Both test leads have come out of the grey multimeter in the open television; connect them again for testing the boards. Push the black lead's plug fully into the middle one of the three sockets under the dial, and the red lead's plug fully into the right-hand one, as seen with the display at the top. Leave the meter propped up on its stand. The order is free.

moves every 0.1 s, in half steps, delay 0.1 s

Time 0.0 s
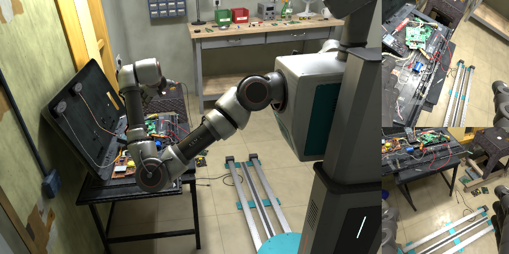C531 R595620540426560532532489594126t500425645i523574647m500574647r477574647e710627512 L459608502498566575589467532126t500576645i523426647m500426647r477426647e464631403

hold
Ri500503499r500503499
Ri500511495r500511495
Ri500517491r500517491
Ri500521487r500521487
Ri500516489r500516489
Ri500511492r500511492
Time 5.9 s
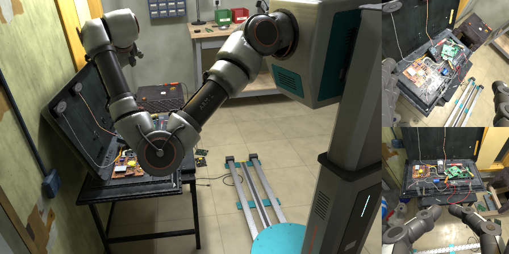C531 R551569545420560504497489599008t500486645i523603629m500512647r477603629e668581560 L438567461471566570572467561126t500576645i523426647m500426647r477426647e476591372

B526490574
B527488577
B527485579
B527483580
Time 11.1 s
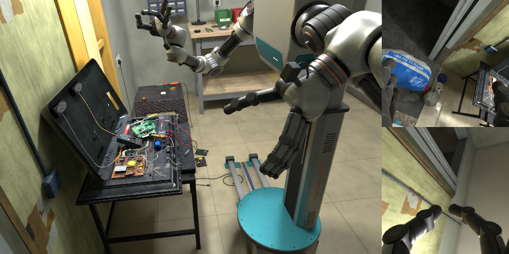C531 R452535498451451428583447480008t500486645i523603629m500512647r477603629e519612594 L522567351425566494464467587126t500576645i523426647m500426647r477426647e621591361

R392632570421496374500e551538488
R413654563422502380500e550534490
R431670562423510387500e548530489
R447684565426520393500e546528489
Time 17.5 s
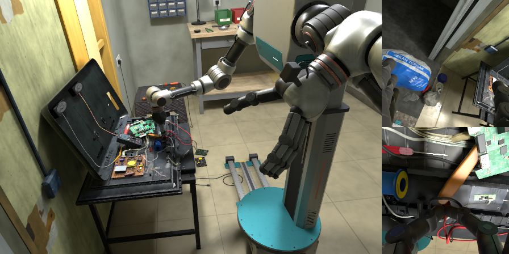C531 R448692557505600499473502596000t500490644i523600632m500506645r477600632e528623576 L522567351425566494464467587126t500576645i523426647m500426647r477426647e621591361

Rt500499501m500502501r500503497
Rt500496501m500505501r500502498
R500502502t500495501m500506501
R499502504t500495500
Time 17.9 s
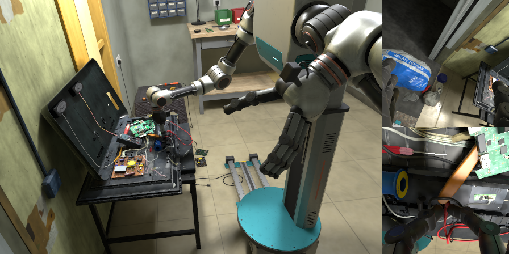C531 R448692557505600499473502596006t500487645i523602629m500511646r477600632e528623576 L522567351425566494464467587126t500576645i523426647m500426647r477426647e621591361

R497500504
R497498504
R499500504
hold
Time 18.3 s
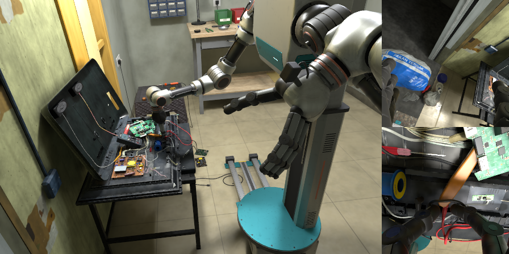C531 R448692558505600499474502596013t500484645i523603629m500514647r477599632e527623576 L522567351425566494464467587126t500576645i523426647m500426647r477426647e621591361

R500500500
hold
R500500500
R500506500
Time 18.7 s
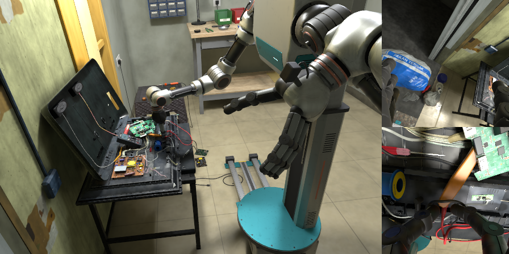C531 R448692558505600499474502596013t500483645i523603629m500515647r477599632e527623576 L522567351425566494464467587126t500576645i523426647m500426647r477426647e621591361

R500512500
R500514500
R500514500
hold
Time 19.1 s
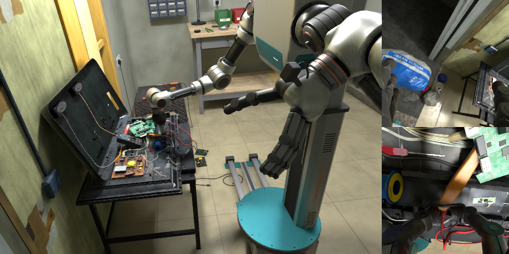C531 R448695558505600499474502596013t500484645i523603629m500514647r477599632e527623576 L522567351425566494464467587126t500576645i523426647m500426647r477426647e621591361

Rm500501500
hold
hold
Rt500503500m500497500
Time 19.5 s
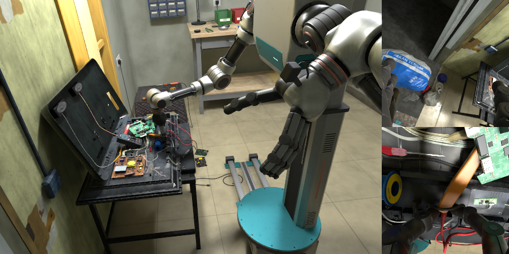C531 R448695558505600499474502596013t500484645i523603629m500514646r477599632e527623576 L522567351425566494464467587126t500576645i523426647m500426647r477426647e621591361

Rt500504500m500495500
Rt500504500
Rt500504500m500495500
Rt500501500m500497499
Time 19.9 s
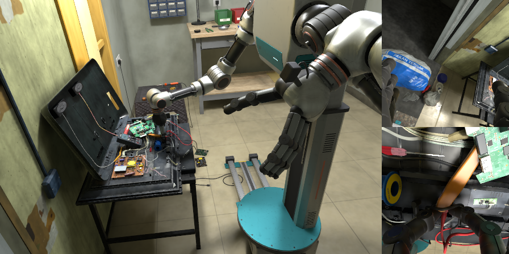C531 R448695558505600499474502596007t500486645i523603629m500511647r477599632e527623576 L522567351425566494464467587126t500576645i523426647m500426647r477426647e621591361

Rt500506498i500497503m500490496r500502499
Rt500510496i500494505m500484493r500498502
Rt500512495i500494505m500483492r500494504
Rt500508497i500494505m500488495r500494505
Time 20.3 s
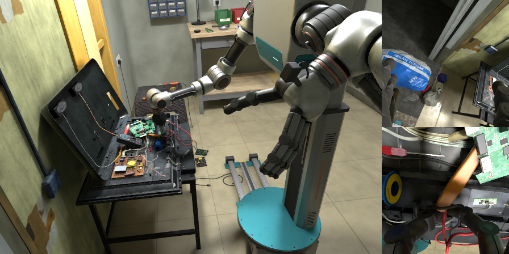C531 R448695558505600499474502596003t500488645i523599632m500509646r477599633e527623576 L522567351425566494464467587126t500576645i523426647m500426647r477426647e621591361

Rt500505498i500494505m500492497r500494504
Ri500494505r500496503
Ri500497502r500499501
Ri500499501r500499501
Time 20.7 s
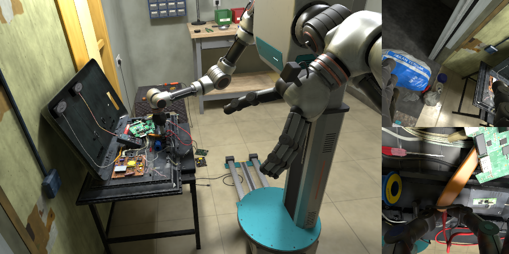C531 R448695558505600500474502596004t500488645i523596635m500509647r477592638e527623576 L522567351425566494464467587126t500576645i523426647m500426647r477426647e621591361

Rr500501499
R504498501r500503498
R506492501r500502498
R506488501
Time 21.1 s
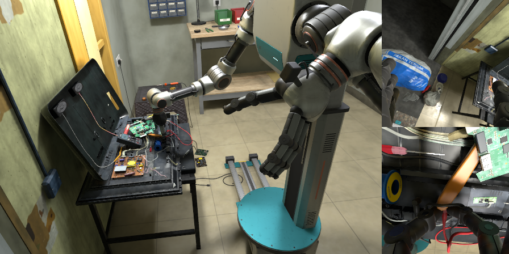C531 R448695558505600500474502596004t500488645i523596635m500509647r477594636e528623576 L522567351425566494464467587126t500576645i523426647m500426647r477426647e621591361

R506484501e506502513
R506478501r500497502
R504472501
R504462501
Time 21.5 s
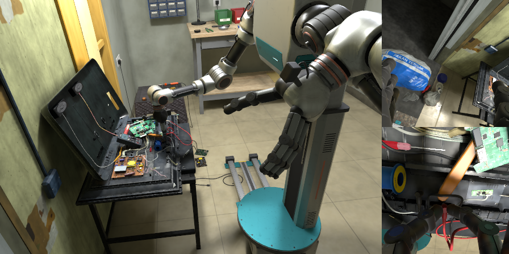C531 R450690558505600499474502596004t500488645i523596635m500509647r477592637e529624578 L522567351425566494464467587126t500576645i523426647m500426647r477426647e621591361

R504454501
R504456499
R502468498
R500484500
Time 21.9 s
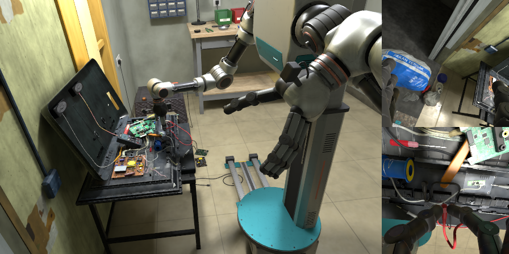C531 R451681558504600499473502596004t500488645i523596635m500509647r477591638e530624580 L522567351425566494464467587126t500576645i523426647m500426647r477426647e621591361

hold
hold
R485498496502492511500
R469496489506484523500
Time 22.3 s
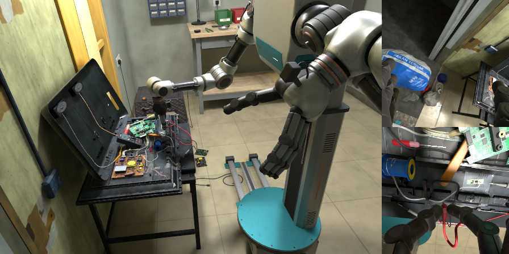C531 R450680558504600500473501596004t500488645i523596635m500509647r477591638e530624580 L522567351425566494464467587126t500576645i523426647m500426647r477426647e621591361

R463496488508480528500
R463496490508478528500
R463496490507478530500
R463498488506478529500
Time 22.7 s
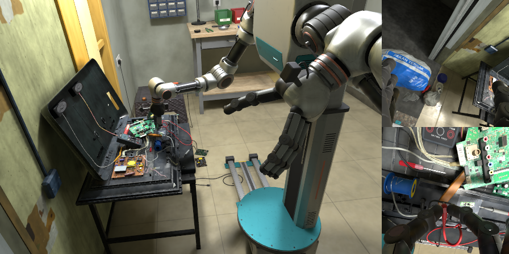C531 R441679556483598504459489590004t500488645i523596635m500509647r477591638e531624581 L522567351425566494464467587126t500576645i523426647m500426647r477426647e621591361

R463498488506478529500e509500518
R461496490507480532500e509498520
R461496490507480532500
R461498488506478529500
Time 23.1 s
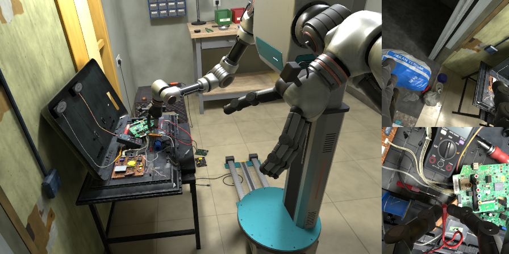C531 R432678553461592505449474582004t500488645i523596635m500509647r477591638e533624584 L522567351425566494464467587126t500576645i523426647m500426647r477426647e621591361

R463502490506478529500
R467506493506480529500
R474516496504484523500
R480526497503488517500
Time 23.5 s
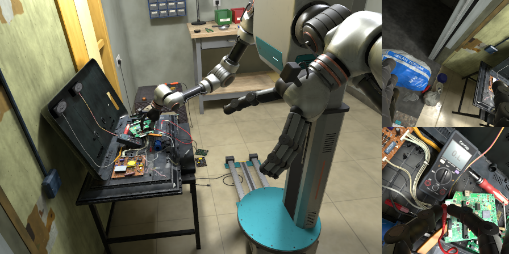C531 R424678551442582501444459572004t500488645i523596635m500509647r477591638e534624586 L522567351425566494464467587126t500576645i523426647m500426647r477426647e621591361

R484530498502490514500
R490526500502492512500
R496516501
hold
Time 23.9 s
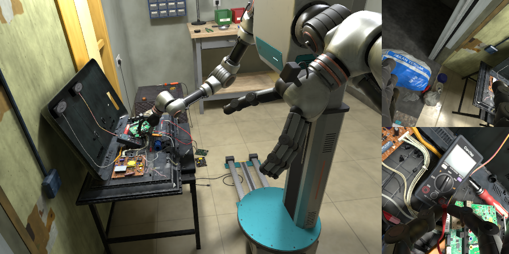C531 R421684551435576499443452567004t500488645i523596635m500509647r477591638e535625585 L522567351425566494464467587126t500576645i523426647m500426647r477426647e621591361

hold
hold
R496506501490504498500
R492512501481506495500
R492512499486504496500
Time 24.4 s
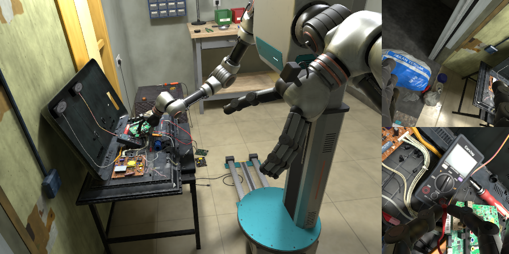C531 R420685551435576497444454569004t500488645i523596635m500509647r477591638e535625585 L522567351425566494464467587126t500576645i523426647m500426647r477426647e621591361

R494512499494502497500
R496510499
R496508499
R494508499
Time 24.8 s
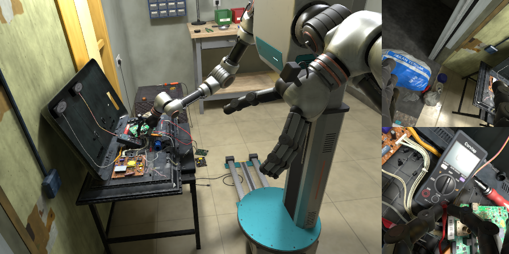C531 R419687551437577493444461573004t500488645i523596635m500509647r477591638e533624583 L522567351425566494464467587126t500576645i523426647m500426647r477426647e621591361

R494508499
R498506502
R500504502
R498506500
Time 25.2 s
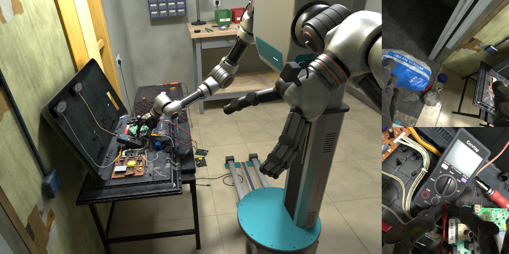C531 R418689551437577493444461573004t500488645i523596635m500509647r477591638e532624582 L522567351425566494464467587126t500576645i523426647m500426647r477426647e621591361

R498508500
hold
Rt500506497m500489495r500498501
Rt500507497i500498501m500487494r500497502
Rt500508497i500497502m500486494r500496502
Ri500497502m500485494r500495503
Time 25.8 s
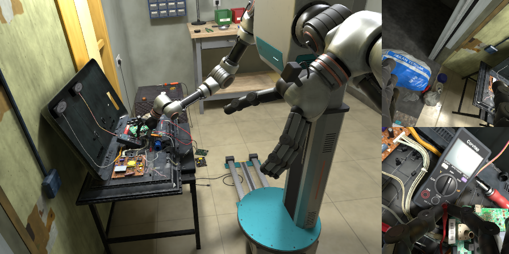C531 R418689551436577493444460573004t500488644i523594636m500510646r477589640e532624582 L522567351425566494464467587126t500576645i523426647m500426647r477426647e621591361

Rt500509497i500494504m500484493r500495503
Rt500510496i500493504m500483492r500494503
R500504500
R500502500i500494503r500496502
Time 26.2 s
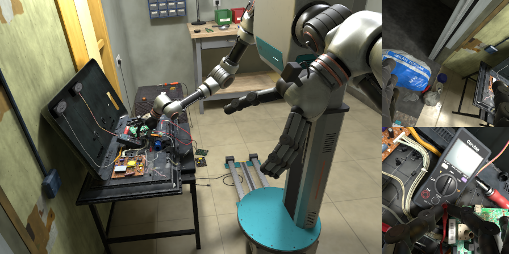C531 R418689550436577493444460573003t500489644i523587640m500510646r477582643e532624582 L522567351425566494464467587126t500576645i523426647m500426647r477426647e621591361

R500500500i500494503r500497502
Ri500493503r500497501
hold
R500502500
hold
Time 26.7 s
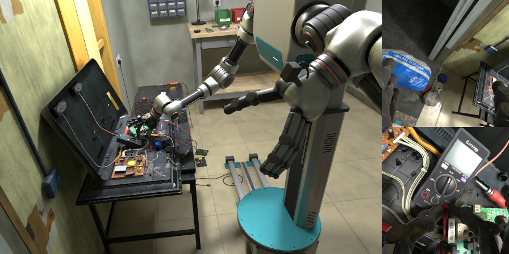C531 R418689551437577493444460573003t500489644i523579644m500510646r477578645e532624582 L522567351425566494464467587126t500576645i523426647m500426647r477426647e621591361

hold
Rt500505498m500491496
Rt500501500m500499500
Rt500499500m500501500
Rt500498500m500501500
Rt500497500m500501500
Rt500497500i500502499m500503500r500502499
R500500500t500497500
Rt500499500
Rt500499500i500510495r500510495
Ri500512493r500513493
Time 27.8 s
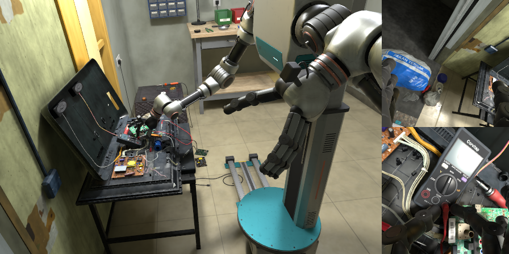C531 R418689551437577493444461573012t500485645i523581643m500514647r477580644e533624582 L522567351425566494464467587126t500576645i523426647m500426647r477426647e621591361

Rt500499500i500516490r500517490
Ri500513491r500514490
R504492501i500510493r500510492
R512478502i500506495e509500522
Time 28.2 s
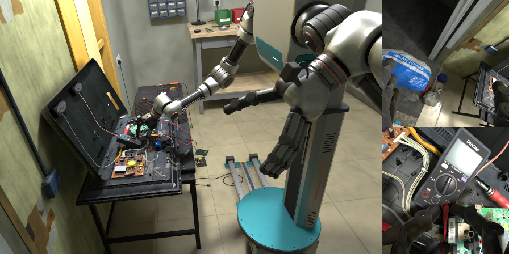C531 R418689551437577493444461573013t500484645i523598633m500515647r477598633e533624582 L522567351425566494464467587126t500576645i523426647m500426647r477426647e621591361

R518472501502502498500r500503497e512500524
R523474498503504496500
R525480496504510488500r500501499
R525486494505518481500
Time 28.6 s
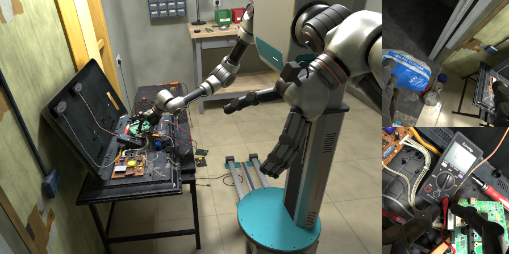C531 R423683551439579496445461574013t500484645i523602629m500515647r477602629e535625586 L522567351425566494464467587126t500576645i523426647m500426647r477426647e621591361

R524490492508522475500
R526494490510522473500
R528494490508524473500
R528494492508524473500
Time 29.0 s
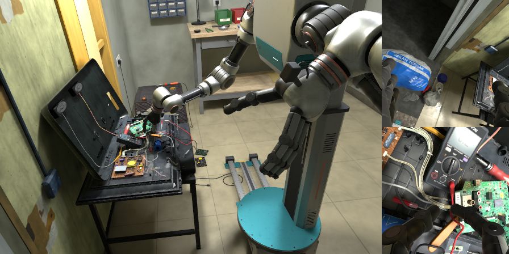C531 R429681549454588510451466580013t500484645i523602629m500515647r477602629e533625581 L522567351425566494464467587126t500576645i523426647m500426647r477426647e621591361

R528494492510524473500
R528494490510524473500
R528494490511524471500
R528496490511524471500
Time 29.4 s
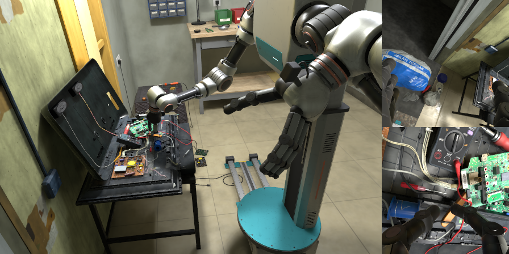C531 R436680548475594522460469586013t500484645i523602629m500515647r477602629e528624571 L522567351425566494464467587126t500576645i523426647m500426647r477426647e621591361

R528496492508524473500
R526498492508524473500
R528508492508520477500
R529522494507514483500
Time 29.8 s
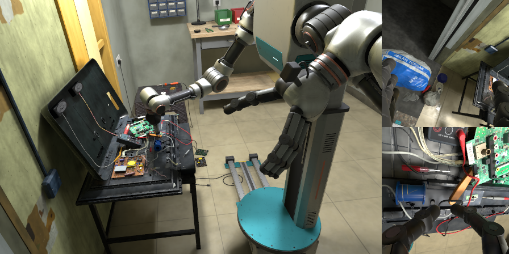C531 R442680546499595530470471591013t500484645i523602629m500515647r477602629e522620562 L522567351425566494464467587126t500576645i523426647m500426647r477426647e621591361

R527532498504508488500
R520534499e502502498
R512526502
R504512501
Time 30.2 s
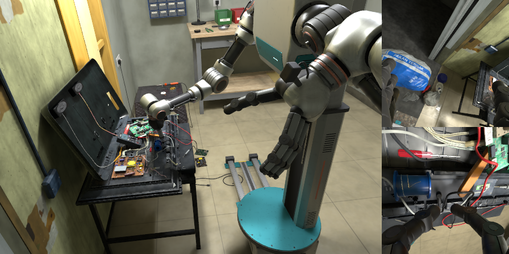C531 R448686546507594533473470591013t500484645i523602629m500515647r477602629e521620558 L522567351425566494464467587126t500576645i523426647m500426647r477426647e621591361

hold
hold
hold
R498508502499488494500
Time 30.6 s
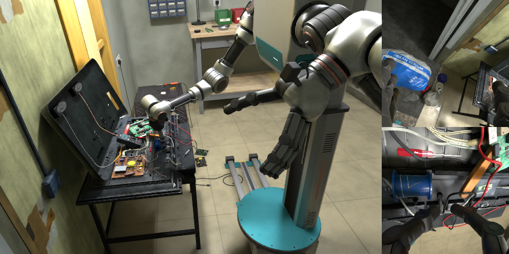C531 R448687546507594533473470591013t500484645i523602629m500515647r477602629e522620559 L522567351425566494464467587126t500576645i523426647m500426647r477426647e621591361

R495516503498474488500
R495520503498474488500
R498520502498482489500
R498516500499490496500
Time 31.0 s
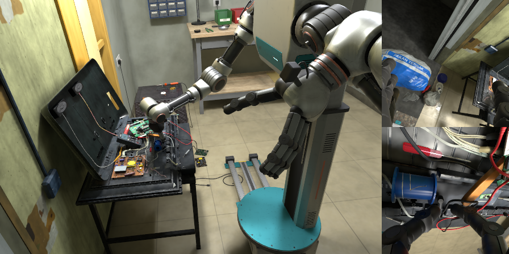C531 R448691547510594533456474586013t500484645i523602629m500515647r477602629e519618558 L522567351425566494464467587126t500576645i523426647m500426647r477426647e621591361

R500516500
R500518500
R500516500
R500510500
